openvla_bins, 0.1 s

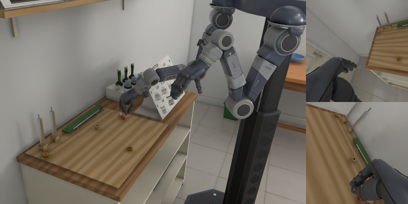R -136 52 1483, -7 82 56, -100 -4 -8, 0, tips 15 41 125, 24 50 126, 6 51 125, -10 41 63, -21 40 57. L 131 -37 1097, -5 89 45, 93 -12 34, 96, tips 15 12 123, 21 -106 124, 4 -106 125, -13 -107 122, -28 -104 102. Base. Camera 835, 5 -89 -45

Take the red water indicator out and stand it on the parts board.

127 129 134 140 122 131 61 128 121 128 128 132 128 129 135 129 128 128 128 128 128 128 128 128 128 128 128 128 255 128 128 128 128 128 128 128 128 128 128 128 128 128 128 128 128 128 128
